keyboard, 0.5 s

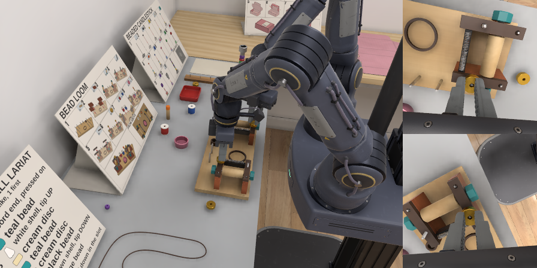R 204 709 989, 0 100 0, 84 0 -54, 13. L 91 709 810, 0 100 0, -9 0 -100, 12. Base. Camera 813, 3 62 79, 100 -4 0

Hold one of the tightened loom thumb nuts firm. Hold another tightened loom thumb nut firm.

R> a2 r8 s1 e3 L> r9 w1 e4
